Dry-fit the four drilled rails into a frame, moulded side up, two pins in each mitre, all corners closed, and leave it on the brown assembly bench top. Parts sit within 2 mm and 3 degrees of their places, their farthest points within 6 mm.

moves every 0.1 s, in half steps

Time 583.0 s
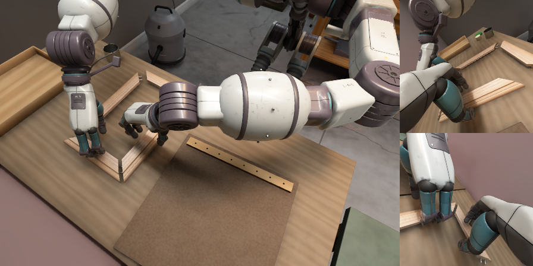C555 R432647345500600496509496400051t521522653i530593655m506594655e437587486 L466646348497600502592504461057t522481653i530403654m506404654e601595345

R501500506500488500500 L496502463500438500500t500491500i500508500m500508500e530452493
R502502504500494500500 L495500466498438501500t500489500i500511500m500510500e521446497
R499502503 L495502466498438501500t500489500i500511500m500511500e515440503
L494502464498438501500t500490500i500511500m500511500e505436509
L496502463498438501500t500496500i500505500m500505500e494434515
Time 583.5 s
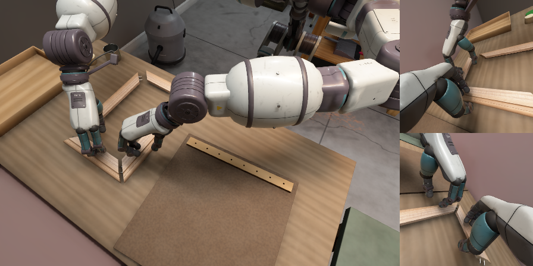C555 R432647346500600496513496401052t521522653i530594655m506594655e437587486 L465646340496600500599504511029t522467653i530418655m506418654e606581346

L495506466498438501500t500497500i500504500m500504500e485444518
L494500464498438501500t500501500i500501500m500501500e475450521
L494502464497438499500t500494498i500505499m500503499e468456525
L494502464497438499500t500499500i500501500m500501500e460464527
L494502464497438499500t500497500i500501500e454474528
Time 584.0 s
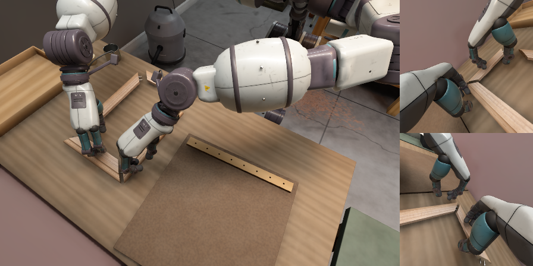C555 R432647346500600497513497401052t521522653i530594655m506594655e437587486 L463647330497600498574504567020t522463653i529423654m506422654e599569351

L492504465499438498500t500491498i500505498m500503499e446484530
L492500465497440499500t499500500i500499500m500500501e444488531
L494504469497444499500m500499501e444494531
L495510475497456499500t500505501
L496516484499470498500m500499500
